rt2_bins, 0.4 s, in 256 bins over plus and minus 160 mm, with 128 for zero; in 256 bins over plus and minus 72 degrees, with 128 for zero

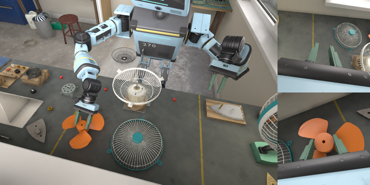R 773 -274 82, 71 -9 -69, -13 -99 0, 53. L 564 316 295, 69 -15 -71, -21 -98 0, 30. Base. Camera 1091 65 797, -64 -11 -76, -22 97 4

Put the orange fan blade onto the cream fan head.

0 115 140 199 128 128 143 156 128 128 128 128 128 128 186 128 128 128
